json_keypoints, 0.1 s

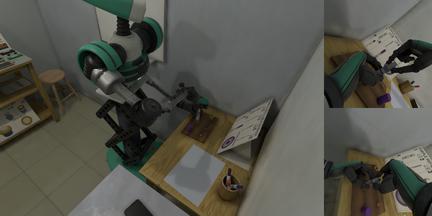R 413 169 133, 4 5 -100, 61 79 7, 7, tips 15 29 125, 17 56 126, 6 45 69, -10 42 62, -22 41 56. L 412 172 82, 66 -76 0, -76 -66 1, 15, tips 14 -29 124, 23 -58 126, 7 -59 125, -10 -43 56, -22 -42 51. Base. Camera 588 -732 916, -33 68 -66, 89 45 1
{"right": {"points": [408.6, 162.2, 253.2, 405.1, 158.0, 132.5, 421.3, 179.3, 134.3], "thumb": [14.6, 28.8, 124.5], "index": [16.9, 56.2, 126.4], "middle": [6.5, 45.1, 69.3], "ring": [-9.7, 41.8, 61.9], "little": [-21.6, 40.7, 55.8]}, "left": {"points": [333.7, 262.9, 82.7, 399.2, 160.9, 82.6, 425.5, 183.7, 82.3], "thumb": [14.3, -28.6, 124.4], "index": [23.2, -58.1, 125.6], "middle": [6.5, -58.8, 125.1], "ring": [-10.2, -42.7, 56.1], "little": [-22.1, -42.1, 51.0]}, "base": [0.0, 0.0, 0.000]}

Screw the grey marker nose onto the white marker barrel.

{"right": {"points": [408.6, 162.2, 253.4, 404.5, 157.2, 132.7, 421.9, 180.0, 134.6], "thumb": [16.6, 26.8, 124.5], "index": [14.9, 59.2, 126.4], "middle": [6.5, 45.0, 69.3], "ring": [-9.7, 41.7, 61.1], "little": [-21.3, 40.8, 55.9]}, "left": {"points": [333.7, 263.0, 82.5, 404.8, 165.8, 82.2, 420.0, 179.0, 82.1], "thumb": [14.8, -44.8, 120.1], "index": [21.9, -48.5, 122.2], "middle": [5.9, -50.7, 121.3], "ring": [-10.6, -42.1, 56.0], "little": [-21.8, -42.2, 50.9]}, "base": [0.2, 0.0, 0.000]}
